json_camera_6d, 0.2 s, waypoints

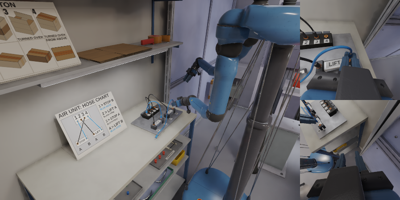R 350 -192 1742, -57 82 8, -48 -40 78, 32. L 201 34 1504, -49 15 86, 82 -25 51, 11. Base. Camera 810, 0 -89 -45
{"right": {"position": [0.350, -0.192, 1.742], "rotation": [-0.672, -0.407, -0.619, -0.477, -0.402, 0.782], "gripper": 0.032}, "left": {"position": [0.201, 0.034, 1.504], "rotation": [-0.296, -0.955, 0.002, 0.823, -0.254, 0.508], "gripper": 0.011}, "base": [0.000, 0.000, 0.000]}

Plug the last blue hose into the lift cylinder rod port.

{"right": {"position": [0.349, -0.192, 1.742], "rotation": [-0.672, -0.407, -0.619, -0.477, -0.402, 0.782], "gripper": 0.032}, "left": {"position": [0.201, 0.039, 1.506], "rotation": [-0.295, -0.955, 0.002, 0.823, -0.253, 0.508], "gripper": 0.000}, "base": [0.000, 0.000, 0.000]}
